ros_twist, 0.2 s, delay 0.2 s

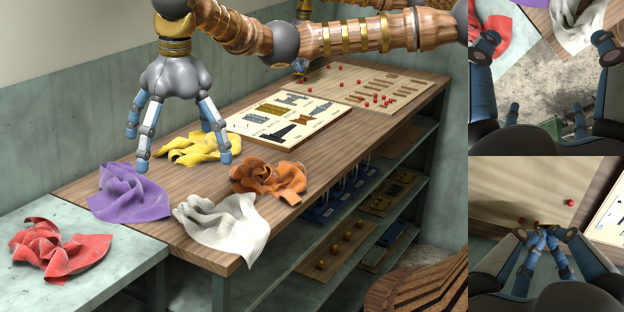R 749 -349 81, 0 0 -100, 56 83 0, 2, tips 0 -10 179, 12 0 180, 0 12 180, -11 0 179. L 520 799 259, 0 0 -100, 0 -100 0, 195, tips 0 110 179, 110 0 179, 0 -110 179, -110 0 179. Base. Camera -95 1694 746, 43 -79 -43, -87 -49 2

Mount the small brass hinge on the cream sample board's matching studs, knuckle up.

right_twist: {linear: {x: -0.013, y: 0.239, z: -0.001}, angular: {x: -0.03, y: 0.00, z: 0.63}}
right_gripper: {position: 0.000}
right_thumb: {thumb_x: 0.000, thumb_y: 0.000, thumb_z: 0.000}
right_index: {index_x: 0.000, index_y: 0.000, index_z: 0.000}
right_middle: {middle_x: 0.000, middle_y: 0.000, middle_z: 0.000}
right_ring: {ring_x: 0.000, ring_y: 0.000, ring_z: 0.000}
left_twist: {linear: {x: 0.000, y: 0.000, z: 0.000}, angular: {x: 0.00, y: 0.00, z: 0.00}}
left_gripper: {position: 0.195}
left_thumb: {thumb_x: 0.000, thumb_y: 0.000, thumb_z: 0.000}
left_index: {index_x: 0.000, index_y: 0.000, index_z: 0.000}
left_middle: {middle_x: 0.000, middle_y: 0.000, middle_z: 0.000}
left_ring: {ring_x: 0.000, ring_y: 0.000, ring_z: 0.000}
cmd_vel: {linear: {x: 0.000, y: 0.000}, angular: {z: 0.00}}
